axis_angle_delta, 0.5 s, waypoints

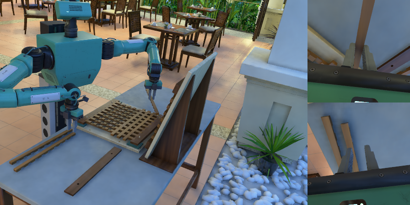R 392 -221 71, 1 0 -100, 96 27 1, 26. L 382 411 81, 0 0 -100, 60 80 0, 17. Base. Camera 1467 -943 863, -56 71 -43, 74 66 13

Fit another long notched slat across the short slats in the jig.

right position: -2.3 -12.5 -1.4; rotation: -0.85 0.51 -0.12 0.3
left position: 2.6 -17.2 0.0; rotation: 0.01 0.00 -1.00 23.6; gripper: 0.9
base: 0.0 0.0 0.0
